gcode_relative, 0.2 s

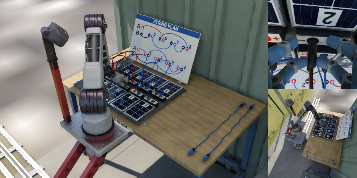R 701 334 78, 59 4 -81, -11 99 -3, 43, tips 18 -29 147, 18 30 147, -18 13 143, -18 -15 144. Camera -415 -1007 1267, 55 60 -58, 71 -70 -6

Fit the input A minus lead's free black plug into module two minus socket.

G91 G1 X0.0 Y0.0 Z0.0 A0.0 B0.0 C0.0 S43.1
M100 (middle) 0.0 23.4 6.9
M100 (ring) 0.0 -25.4 7.3
